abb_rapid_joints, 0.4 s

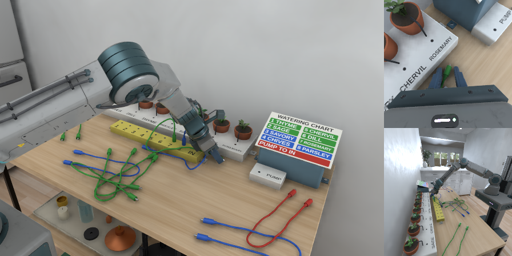R joints 40 63 38 84 -93 40 -88, 713 -254 17, 40 -38 -84, -69 -72 0, 29. Torso joints 429. Base. Camera -76 -588 625, 75 42 -51, 51 -86 4
MoveAbsJ [40.2,63.2,38.0,84.2,-93.3,39.7,-87.9], vmax, fine, tool0;
g_MoveTo 29.2;
Set_torso [428.7];
Set_base [0.0,0.0,0.0];

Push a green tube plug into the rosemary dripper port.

MoveAbsJ [40.2,63.3,38.0,84.1,-93.1,39.7,-87.9], vmax, fine, tool0;
g_MoveTo 5.7;
